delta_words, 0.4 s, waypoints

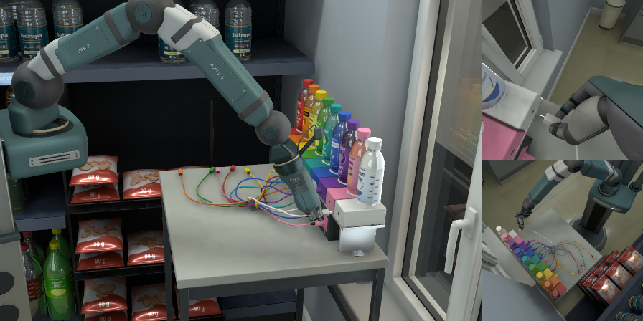R 188 636 1199, 39 76 52, 16 49 -85, 1, tips 15 35 124, 16 57 125, 7 45 63. Base. Camera 752, 1 39 92, 100 -1 0

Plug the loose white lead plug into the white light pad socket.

R right 7 down 2 away 1 tipaway 0 close 1t502510496i501490497m500500500 B500500500
